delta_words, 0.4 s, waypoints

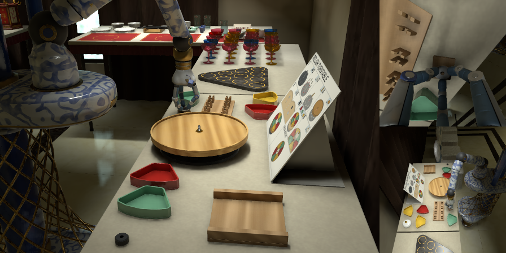R -33 539 1470, 0 100 0, -97 0 23, 21, tips 0 -17 145, 16 10 146, -17 9 146. Base. Camera 574, -1 39 92, 100 2 0

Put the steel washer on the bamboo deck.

R right 8 up 36 near 43 cw 6 close 15t500508496i488493493m513493493
